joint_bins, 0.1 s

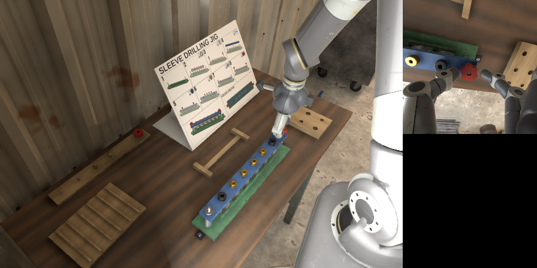R joints 45 22 -8 127 -9 33 32, 318 -351 113, -1 -8 -100, -2 -100 8, 40, tips 0 -33 176, 30 121 160, 0 31 179, -30 123 159. Torso joints 815. Base. Camera 217 410 816, 32 -62 -72, -88 -47 2

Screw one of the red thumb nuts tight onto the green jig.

140 128 140 129 125 126 91 67 128 128 128 128 129 128 128 128 128 128 128 128 128 128 128 128
